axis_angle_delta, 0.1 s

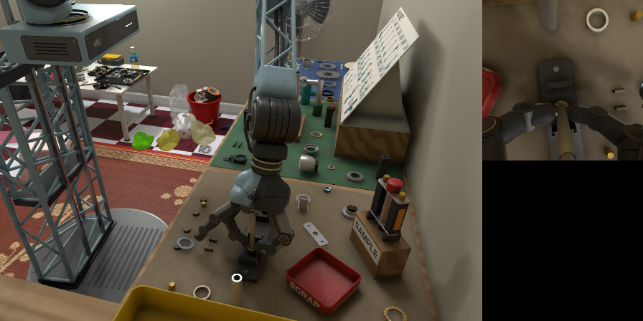R 593 -367 791, -11 -22 -97, -95 31 4, 15, tips 0 -21 157, 30 109 168, 0 17 160, -30 111 168. Base. Camera 634 -916 1359, -10 84 -54, 99 12 0

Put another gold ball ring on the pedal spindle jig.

position: 0.0 0.0 0.0; rotation: -0.18 0.90 0.40 0.1; gripper: 2.0; thumb: 0.0 -0.3 0.0; index: 0.0 0.0 -0.1; middle: 0.0 0.3 0.0; ring: 0.0 0.0 0.0
base: 0.0 0.0 0.0
